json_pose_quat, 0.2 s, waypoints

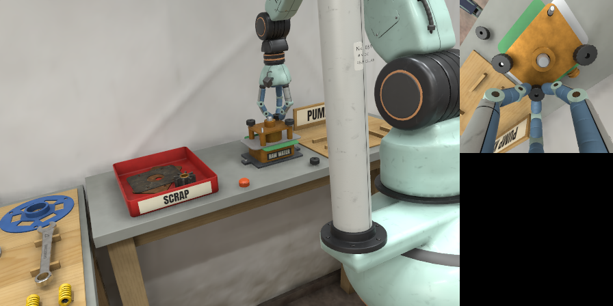R 453 -1 108, -1 0 -100, 96 28 -1, 19, tips 0 -17 147, 15 9 146, -15 9 146. Base. Camera -411 515 408, 86 -35 -38, -41 -91 -9
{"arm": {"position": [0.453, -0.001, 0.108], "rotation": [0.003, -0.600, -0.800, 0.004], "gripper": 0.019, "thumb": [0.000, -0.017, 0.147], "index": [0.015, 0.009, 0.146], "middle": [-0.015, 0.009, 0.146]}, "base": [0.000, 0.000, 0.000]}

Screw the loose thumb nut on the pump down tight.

{"arm": {"position": [0.453, -0.001, 0.109], "rotation": [0.004, -0.787, -0.617, 0.003], "gripper": 0.004, "thumb": [0.000, 0.003, 0.136], "index": [-0.007, -0.004, 0.132], "middle": [0.008, -0.005, 0.131]}}
